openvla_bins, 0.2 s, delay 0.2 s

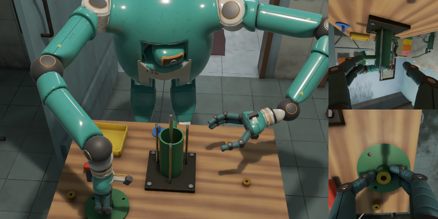R -170 277 1213, 1 74 67, -8 67 -74, 30, tips 0 -25 144, 12 22 146, -12 24 147. L 173 80 1273, -94 34 -4, 27 65 -71, 88, tips 0 53 146, 12 -52 147, -12 -52 147. Base. Camera 1049, -1 -74 -67

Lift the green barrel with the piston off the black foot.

128 128 128 128 128 128 31 128 128 128 128 128 128 128 128 128 100 142 130 128 128 128 175 128 128 128 128 128 128 128 128 128 128 128 128
